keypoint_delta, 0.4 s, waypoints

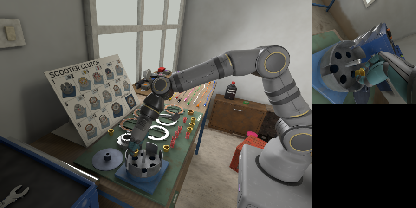R -39 383 420, -21 97 6, -44 -4 -90, 7, tips 13 25 104, 13 52 105, 6 38 53. Base. Camera 1279, 3 45 89, 100 -7 0

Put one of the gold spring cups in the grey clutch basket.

R500506500496499493503500506t501509498i502490497m500500500 B500500500
